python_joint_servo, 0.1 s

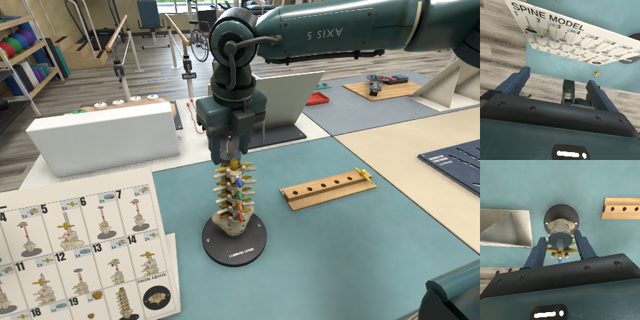R joints 123 33 -111 103 -71 77 51, 462 -120 262, 14 3 -99, 24 -97 1, 52. L joints 148 60 -117 108 -57 105 -135, 361 298 380, 0 0 -100, 0 -100 0, 110. Torso joints 325. Base. Head -18 38. Camera 111 -27 525, 75 -24 -62, -31 -95 0
right.servo_j([2.143, 0.580, -1.944, 1.801, -1.237, 1.351, 0.883])
right.gripper.move(0.052)
left.servo_j([2.581, 1.054, -2.043, 1.880, -0.995, 1.841, -2.353])
left.gripper.move(0.110)
torso.move(0.325)
base.move(0.000, 0.000, 0.000)
head.move(-0.316, 0.663)

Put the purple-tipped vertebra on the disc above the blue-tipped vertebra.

right.servo_j([2.150, 0.587, -1.942, 1.813, -1.234, 1.355, 0.887])
right.gripper.move(0.060)
